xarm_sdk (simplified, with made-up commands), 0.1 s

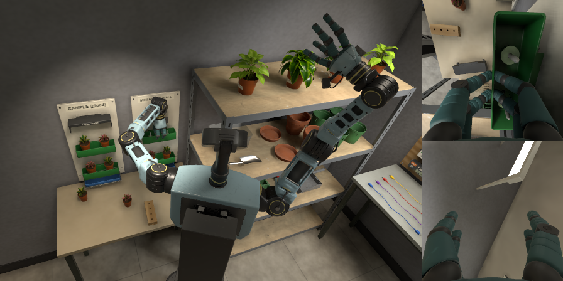R 165 -194 1157, 53 78 33, -65 13 75, 112, tips 19 -66 131, 19 66 131, -19 66 131, -19 -66 131. L 554 380 333, -5 -2 -100, 85 53 -6, 0, tips 18 6 130, 19 -6 131, -19 -6 130, -19 6 130. Base. Camera -650 2 1421, 75 5 -66, 16 -98 11
right.set_servo_cartesian([165.3, -194.3, 1156.7, 66.4, 35.4, 131.6])
right.set_gripper_position(850)
right.move_thumb(18.6, -65.8, 131.2)
right.move_index(18.6, 65.8, 131.2)
right.move_middle(-18.6, 65.8, 131.2)
right.move_ring(-18.6, -65.7, 131.2)
left.set_servo_cartesian([553.8, 379.7, 332.9, -176.8, -0.6, 121.8])
left.set_gripper_position(0)
left.move_thumb(18.4, 6.5, 129.7)
left.move_index(18.6, -5.6, 130.5)
left.move_middle(-18.6, -6.2, 130.1)
left.move_ring(-18.6, 6.0, 130.0)
base.move(0.0, 0.0, 0.0)

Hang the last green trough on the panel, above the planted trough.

right.set_servo_cartesian([167.9, -193.6, 1156.6, 66.4, 35.3, 131.6])
right.move_index(18.6, 65.7, 131.2)
right.move_middle(-18.6, 65.7, 131.2)
left.set_servo_cartesian([554.0, 379.6, 318.5, -178.3, -0.8, 121.8])
left.move_thumb(18.4, -19.6, 112.7)
left.move_index(18.6, 33.1, 96.6)
left.move_middle(-18.6, 31.6, 98.0)
left.move_ring(-18.6, -31.8, 98.0)
base.move(0.1, 0.1, 0.0)
